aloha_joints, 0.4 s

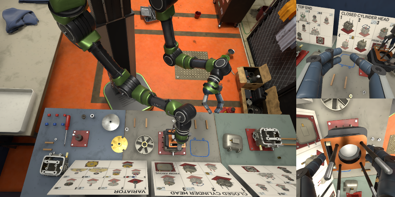R joints -24 41 77 -29 -92 -134, 680 -1 172, -2 4 -100, -87 49 4, 90, tips 0 -54 145, 12 53 147, -12 53 147. L joints 19 16 112 71 -96 53, 656 224 261, 85 -33 -41, -37 -93 -1, 18, tips 0 18 146, 12 -17 147, -12 -17 146. Torso joints 587. Base. Camera 740 -253 1080, -34 23 -91, 48 88 4
[0.334, 0.274, 1.946, 1.243, -1.675, 0.926, 0.14, 0.000, 0.018, 0.146, 0.012, -0.017, 0.147, -0.012, -0.017, 0.146, -0.426, 0.713, 1.352, -0.505, -1.613, -2.333, 0.72, 0.000, -0.054, 0.145, 0.012, 0.053, 0.147, -0.012, 0.053, 0.147, 0.587, 0.000, 0.000, 0.000]

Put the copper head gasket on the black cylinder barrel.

[0.334, 0.274, 1.946, 1.243, -1.675, 0.926, 0.14, 0.000, 0.018, 0.146, 0.012, -0.017, 0.147, -0.012, -0.017, 0.146, -0.426, 0.704, 1.338, -0.505, -1.592, -2.321, 0.60, 0.000, -0.049, 0.146, 0.012, 0.049, 0.147, -0.012, 0.049, 0.147, 0.587, 0.000, 0.000, 0.000]
